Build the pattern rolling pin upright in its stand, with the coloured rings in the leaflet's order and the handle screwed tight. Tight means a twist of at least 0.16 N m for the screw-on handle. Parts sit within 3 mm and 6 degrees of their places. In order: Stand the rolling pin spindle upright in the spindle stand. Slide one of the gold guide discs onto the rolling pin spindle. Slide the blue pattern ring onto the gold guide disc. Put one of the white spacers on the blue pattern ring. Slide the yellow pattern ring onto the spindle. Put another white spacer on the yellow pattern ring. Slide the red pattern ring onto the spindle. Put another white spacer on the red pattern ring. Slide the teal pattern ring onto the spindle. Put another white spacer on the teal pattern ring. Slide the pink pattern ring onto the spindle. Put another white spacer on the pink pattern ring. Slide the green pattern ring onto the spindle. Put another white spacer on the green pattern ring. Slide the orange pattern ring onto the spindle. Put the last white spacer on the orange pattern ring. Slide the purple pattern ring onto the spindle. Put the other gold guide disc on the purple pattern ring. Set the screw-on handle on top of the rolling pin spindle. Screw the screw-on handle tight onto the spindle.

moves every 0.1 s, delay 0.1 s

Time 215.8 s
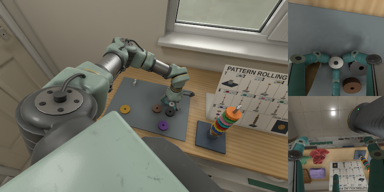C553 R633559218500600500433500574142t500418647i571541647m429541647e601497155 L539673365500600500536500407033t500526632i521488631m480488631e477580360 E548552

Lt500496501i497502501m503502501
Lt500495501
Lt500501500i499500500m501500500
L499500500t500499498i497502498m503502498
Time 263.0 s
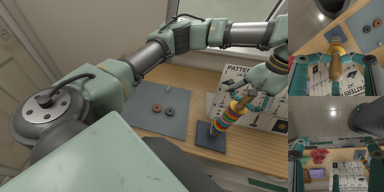C553 R633558218500600500433500574142t500418647i571541647m429541647e600496155 L582597317500600500409500542025t500520633i517490634m482489633e521556347 E548552

L498499500500564500500t500495496i492505494m508505494
L498499500500568500500i492505494m509504494
L498498500500568500500i492505495
L497498500500568500500
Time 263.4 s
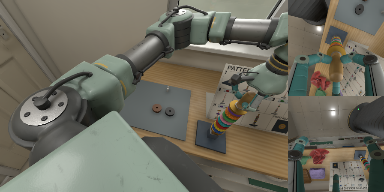C553 R633558218500600500433500574142t500418647i571541647m429541647e600496155 L582597317499600500461500592023t500520632i516491632m482491632e520550348 E548552

L497498500500568500500
L497498500499569500500
L498498500499569500500
L498498500500569500500
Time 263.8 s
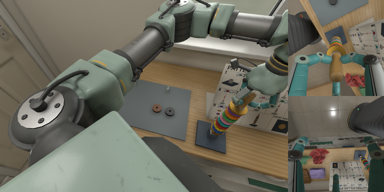C553 R633558218500600500433500574142t500418647i571541647m429541647e600496155 L582597317499600500528500596023t500520632i516491632m482491632e519545348 E548552

L498498500500568499500
L498498500500568499500
L498498501500568500500
L498498501500569500500e499489499
